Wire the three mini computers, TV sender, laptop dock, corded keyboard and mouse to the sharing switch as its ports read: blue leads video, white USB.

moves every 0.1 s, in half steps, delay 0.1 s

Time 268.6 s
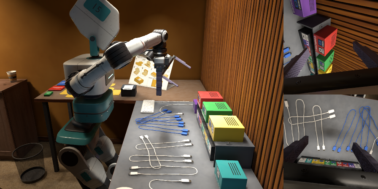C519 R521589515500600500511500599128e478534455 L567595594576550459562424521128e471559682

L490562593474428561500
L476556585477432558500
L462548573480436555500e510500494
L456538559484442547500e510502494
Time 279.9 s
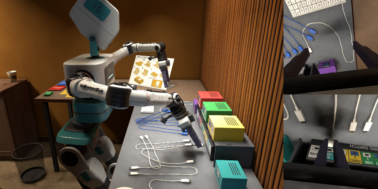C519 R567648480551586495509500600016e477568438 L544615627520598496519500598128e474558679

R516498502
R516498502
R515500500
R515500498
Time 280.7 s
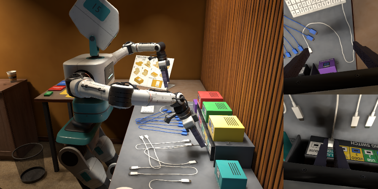C519 R572648480550586496509500600016e480569440 L544615627521598496519500598128e474558679

R532494496500500492500
R532494496
hold
R530494497
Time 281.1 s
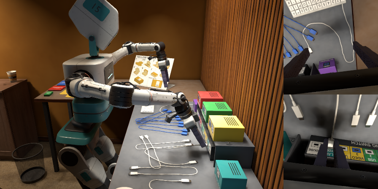C519 R572648480550587495509500600016e481569441 L543615627521598496519500598128e474558679

hold
R523494498
R516496500500500494500e501494502
R508498500501500496500
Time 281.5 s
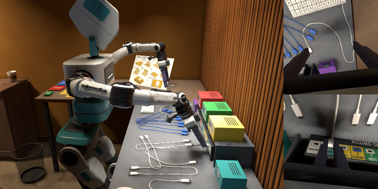C519 R573648480550586495509500600016e481569441 L544615627521598496519500598128e474558679

R502498501501500498500
R498500501500500500510
R498500501500500500509
hold
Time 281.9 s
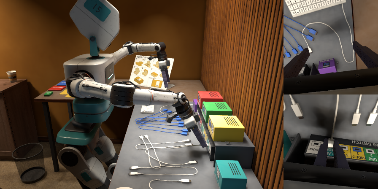C519 R573648480550586495509500600016e481568441 L544615627520598496519500598128e474558679

hold
hold
R498500499
hold
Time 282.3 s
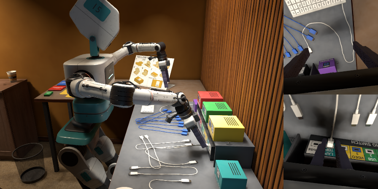C519 R573648480550586495509500600025e481568441 L544615627520598496519500598128e474558679

hold
hold
R489486501
R475472500500498500500
R461464484500494500500
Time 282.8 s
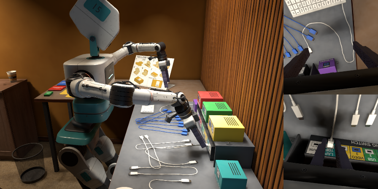C519 R572647480550586495509500600025e480568440 L544615627520598496519500598128e474558679

R449468464500488500500
R443486442502482501500
R443500425502478501500e414504442
R448508422499476502500
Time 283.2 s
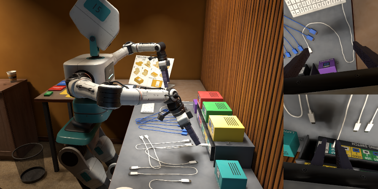C519 R561640473551586500501500600025e468566430 L544615627520598496519500598128e474558679

R454510432499478502500
R468520455499486502500
R483528477500492500500
R494522490
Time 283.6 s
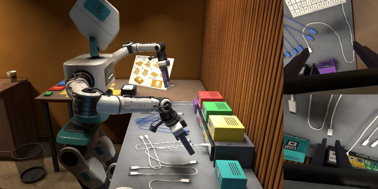C519 R552643459550586508486500599025e452568422 L544615627520598496519500598128e474558679

hold
hold
hold
hold
R508514502
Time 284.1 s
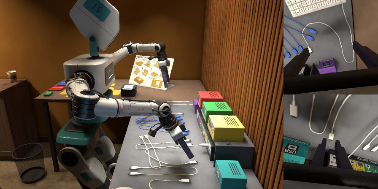C519 R551646457550586508484500599025e451569421 L544615627520598496519500598128e474558679

R515530504499500502500
R518538503
R514536504
R506532502
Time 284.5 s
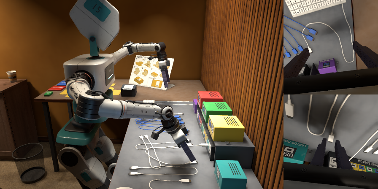C519 R554651458549587508484500599025e455571423 L544615627520598496519500598128e474558679

R502524501
R500512500
R500504500
hold
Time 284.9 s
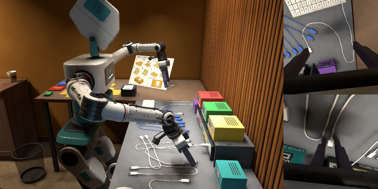C519 R555656458549587508484500599025e457572423 L544615627520598496519500598128e474558679

R500500500500500500475
hold
hold
hold
hold
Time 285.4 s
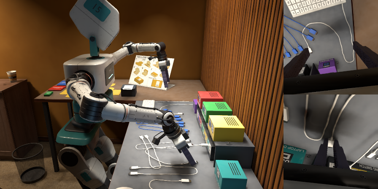C519 R555656458549587508484500599016e457573423 L544615627520598496519500598128e474558679

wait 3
R501478498e496486499
R500456494
R500448467500508500500
R501452434501516498500
